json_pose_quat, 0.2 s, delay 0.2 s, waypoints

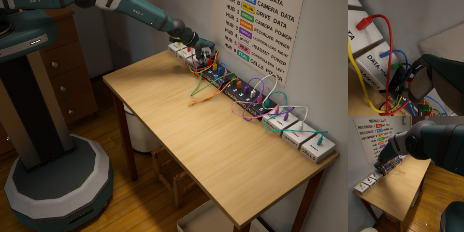R 393 719 46, 34 5 -94, 3 100 7, 5, tips 16 33 107, 18 61 107, 6 45 62. Base. Camera 1348 -63 897, -62 38 -68, 56 83 -5
{"arm": {"position": [0.393, 0.719, 0.046], "rotation": [0.174, 0.021, 0.984, 0.030], "gripper": 0.005, "thumb": [0.016, 0.033, 0.107], "index": [0.018, 0.061, 0.107], "middle": [0.006, 0.045, 0.062]}, "base": [0.000, 0.000, 0.000]}

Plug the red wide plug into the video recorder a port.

{"arm": {"position": [0.391, 0.718, 0.041], "rotation": [0.173, 0.021, 0.984, 0.029], "gripper": 0.000, "thumb": [0.019, 0.048, 0.099], "index": [0.021, 0.047, 0.100], "middle": [0.006, 0.045, 0.063]}, "base": [-0.001, 0.000, 0.000]}
